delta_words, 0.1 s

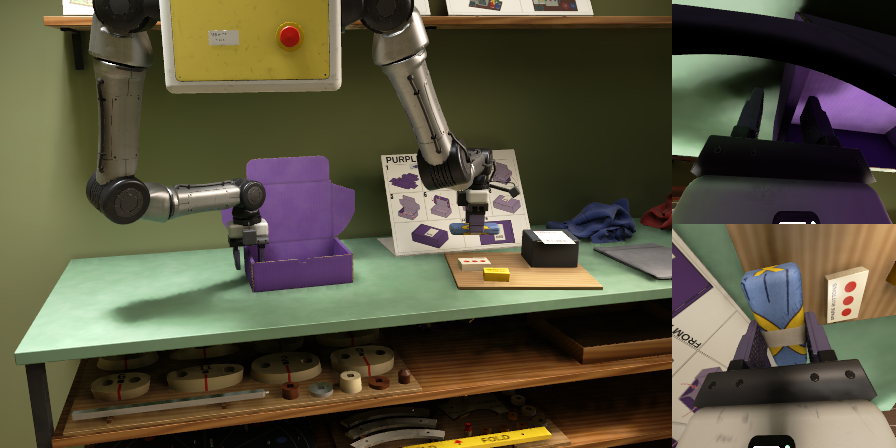R 367 435 1666, 1 100 0, -4 0 -100, 47. L -222 482 1516, 0 100 0, 97 0 25, 47. Base. Camera 534, 0 25 97, 100 1 0

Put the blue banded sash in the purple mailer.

R left 3 up 20 tipaway 0 close 8 L up 50 tipaway 0 B500500500
